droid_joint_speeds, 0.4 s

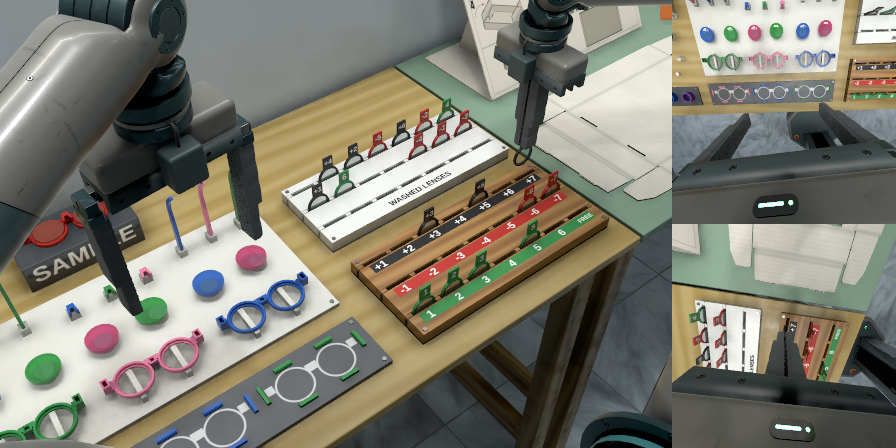R joints 90 60 -85 114 -88 95 -29, 539 -339 74, 0 0 -100, -99 11 0, 2. L joints 115 48 -87 111 114 -103 67, 510 246 264, 0 0 -100, 0 -100 0, 128. Torso joints 607. Base. Camera 49 437 771, 56 -45 -70, -66 -75 -5

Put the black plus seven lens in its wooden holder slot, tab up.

[-0.06, 0.02, -0.09, 0.03, -0.09, -0.12, 0.01, 1.00, 0.00, 0.00, 0.00, 0.00, 0.00, 0.00, 0.00, 0.00, -0.001, 0.000, 0.000, 0.000]
